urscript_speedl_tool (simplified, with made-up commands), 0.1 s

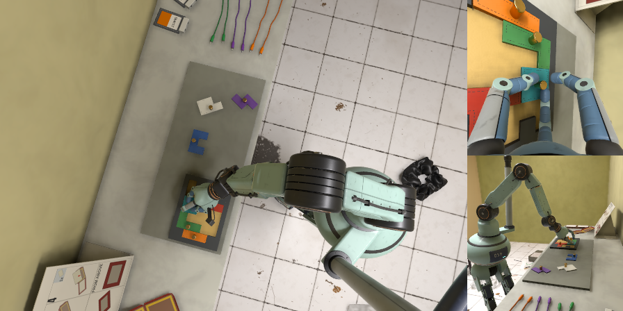R -164 977 -89, -65 67 -36, -71 -38 60, 24, tips 0 -20 146, 17 9 146, -17 10 147. Camera 1023, 0 100 10, 100 0 0

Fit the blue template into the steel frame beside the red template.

speedl(in_tool([0.019, 0.011, -0.020, 0.00, 0.00, 0.00]), a=5)
rq_move(211)
set_thumb([0.000, 0.000, 0.000])
set_index([0.000, 0.000, 0.000])
set_middle([0.000, 0.000, 0.000])
